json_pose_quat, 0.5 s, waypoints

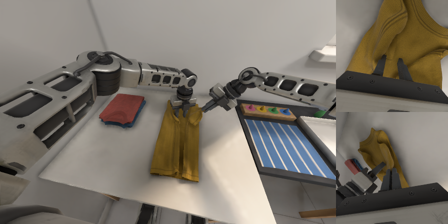R 533 -95 74, 2 57 -82, -21 -80 -56, 3. L 528 17 16, 1 4 -100, 42 -91 -4, 32. Base. Camera 120 14 438, 70 12 -70, 17 -99 0
{"right": {"position": [0.533, -0.095, 0.074], "rotation": [0.295, -0.949, 0.104, 0.024], "gripper": 0.003}, "left": {"position": [0.528, 0.017, 0.016], "rotation": [0.020, -0.976, -0.217, -0.007], "gripper": 0.032}, "base": [0.000, 0.000, 0.000]}

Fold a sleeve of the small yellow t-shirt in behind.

{"right": {"position": [0.534, -0.095, 0.073], "gripper": 0.006}, "left": {"position": [0.526, 0.021, 0.015], "rotation": [0.027, -0.976, -0.217, -0.007], "gripper": 0.017}, "base": [-0.001, 0.000, 0.000]}
